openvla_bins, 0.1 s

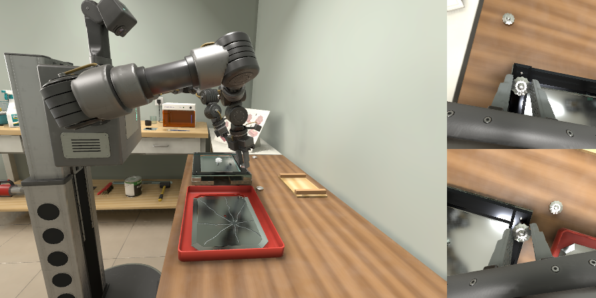R 83 59 859, 17 90 39, 58 23 -78, 29. L 41 -21 1155, 47 84 27, 9 26 -96, 29. Base. Camera 366, 4 -97 -26

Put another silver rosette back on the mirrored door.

133 131 132 128 128 128 1 134 131 130 128 128 128 1 128 128 128
